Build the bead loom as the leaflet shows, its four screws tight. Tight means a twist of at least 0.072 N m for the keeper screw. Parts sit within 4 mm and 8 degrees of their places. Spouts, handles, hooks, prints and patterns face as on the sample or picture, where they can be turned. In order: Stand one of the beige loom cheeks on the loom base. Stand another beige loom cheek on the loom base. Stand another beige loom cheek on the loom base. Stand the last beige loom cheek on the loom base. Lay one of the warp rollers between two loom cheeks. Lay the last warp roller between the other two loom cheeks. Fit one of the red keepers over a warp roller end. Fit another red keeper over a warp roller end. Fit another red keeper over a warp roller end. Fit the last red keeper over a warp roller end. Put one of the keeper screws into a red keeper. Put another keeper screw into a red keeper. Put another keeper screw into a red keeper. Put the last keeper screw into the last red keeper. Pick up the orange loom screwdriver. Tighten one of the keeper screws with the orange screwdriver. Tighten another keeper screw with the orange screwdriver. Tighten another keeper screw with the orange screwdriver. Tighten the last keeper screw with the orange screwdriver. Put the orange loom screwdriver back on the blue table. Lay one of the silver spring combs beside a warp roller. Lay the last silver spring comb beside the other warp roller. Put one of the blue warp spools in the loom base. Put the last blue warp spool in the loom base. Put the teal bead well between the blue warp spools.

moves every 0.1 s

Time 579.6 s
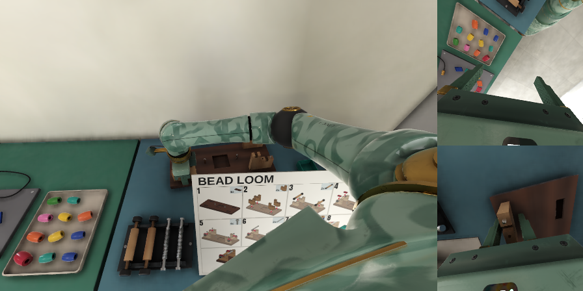C550 R473644335500600500481500598036e544574328 L398573255503600495538494408110e374530189 E469550

hold
R501497499
R502489498500500499500
R502480498
R501471499
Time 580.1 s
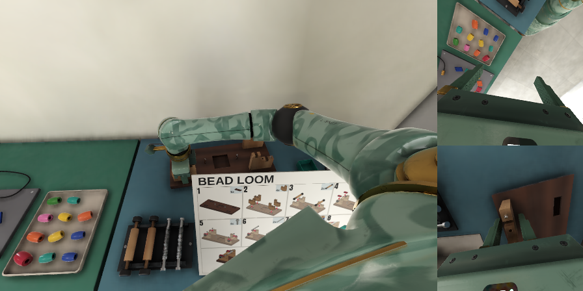C550 R474640334501600500482500598036e545572329 L398573255503600495538494408110e374530189 E469550

R506466501
R521465504
R539468508
R555474511
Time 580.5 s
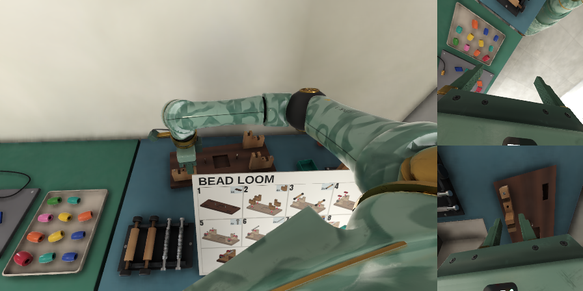C550 R482626336501600501482499598036e554565334 L398573255503600495538494408110e374530189 E469550

R565482512499501500500
R570488512499505500500
R571491512499516499500
R570494511500533499500
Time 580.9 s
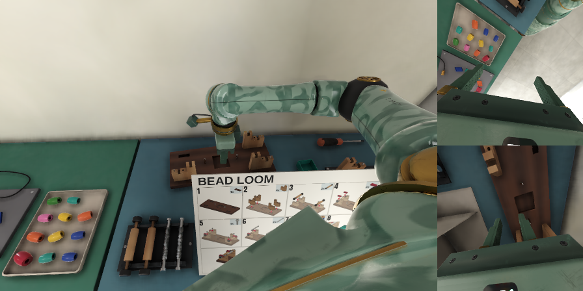C550 R509620341500600500491500600036e581557332 L398573255503600495538494408110e374530189 E469550

R568495510500546499500
R564496508500552499500
R559497507499554499500
R555497506500555499500
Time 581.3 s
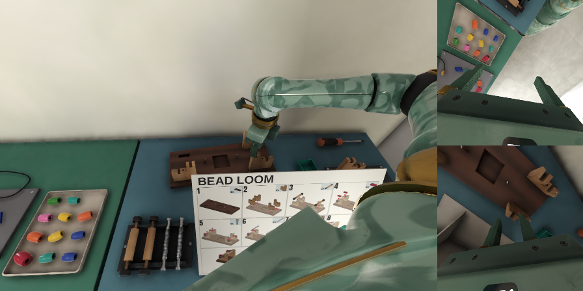C550 R533618345501600500550500586036e602548322 L398573255503600495538494408110e374530189 E469550

R552498505500554499500
R551498504500554499500
R550498504500554500500
R550498502500554500500
